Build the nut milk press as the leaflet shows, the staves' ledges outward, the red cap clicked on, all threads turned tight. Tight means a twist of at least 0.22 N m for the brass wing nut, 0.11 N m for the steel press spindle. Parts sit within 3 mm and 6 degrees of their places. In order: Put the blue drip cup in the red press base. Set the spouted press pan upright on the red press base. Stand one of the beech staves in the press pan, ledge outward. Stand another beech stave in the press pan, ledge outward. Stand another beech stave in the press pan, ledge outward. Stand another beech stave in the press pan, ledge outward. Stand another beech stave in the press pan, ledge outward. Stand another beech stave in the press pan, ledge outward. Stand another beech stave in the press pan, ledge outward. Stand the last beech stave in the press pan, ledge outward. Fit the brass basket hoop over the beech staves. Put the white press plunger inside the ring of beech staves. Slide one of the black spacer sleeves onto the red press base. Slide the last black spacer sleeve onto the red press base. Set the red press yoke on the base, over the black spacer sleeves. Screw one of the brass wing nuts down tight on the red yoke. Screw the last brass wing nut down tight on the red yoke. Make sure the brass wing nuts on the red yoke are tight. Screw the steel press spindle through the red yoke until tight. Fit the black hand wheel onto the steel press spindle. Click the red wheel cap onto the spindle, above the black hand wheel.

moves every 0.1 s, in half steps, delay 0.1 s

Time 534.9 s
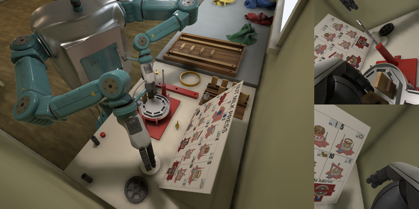C551 R485621305501600500539500408096t515488623i521605625m504606625e404595326 L483645388500600497462503592019t515470625i521436626m504436625e531585457

Re520548520
Re524556527
Re525552529
R500500500e528546532
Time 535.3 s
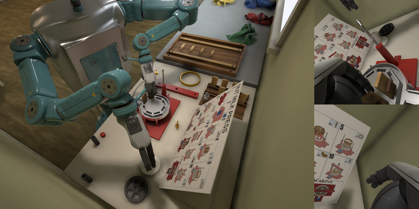C551 R485621305501600500540500408096t515488623i521605625m504606625e408603329 L483645388500600497462503592019t515470625i521436626m504436625e531585457

Re530542538
Re532540541
Re533536543
Re534530544
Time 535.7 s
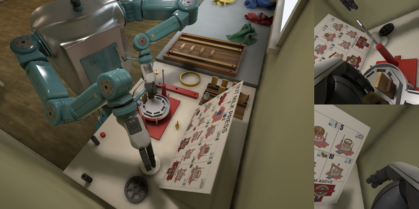C551 R485621305501600500540500408096t515488623i521605625m504606625e414612337 L483645388500600497462503592019t515470625i521436626m504436625e531585457

Re526520536
hold
hold
hold
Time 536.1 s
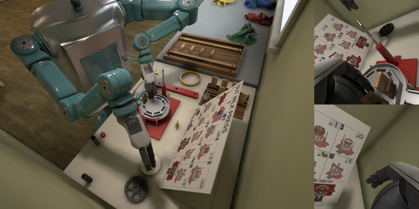C551 R485621305501600500540500408096t515488623i521605625m504606625e419617343 L483645388500600497462503592019t515470625i521436626m504436625e531585457

R499500498 L500498500
R493504500500494500500 L501490502
R481512501500488500500e473518487 L504478502500498500500
R466522500500480500500e449528473 L511456502500492500500
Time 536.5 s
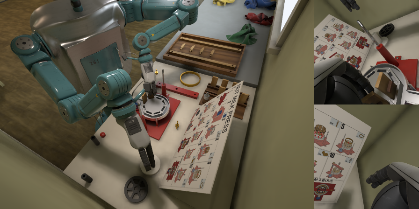C551 R483622305501600500543500410096t515488623i521605625m504606625e416619342 L483643388500600497461503592019t515470625i521436626m504436625e531584458

R451534501500470500500e424536463 L524434502501484502500
R434544501500460500500e409548469 L539416506500476503500
R425550502500454500500e403554481 L553404509500470503500
R429546504500458500500 L565406512498462504500
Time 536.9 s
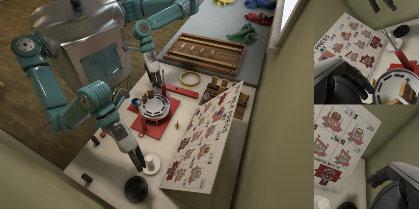C551 R472630305501600499563499422096t515488623i521605625m504606625e404625337 L490629389499600496449502586019t515470625i521436626m504436625e531577462

R441538503501464502500 L579418514498454504500
R460526502501474502500 L593440517498444504500
R476516500501484502500 L604462518495438504500e499486533
R489508498 L616482520495432504500e501496529
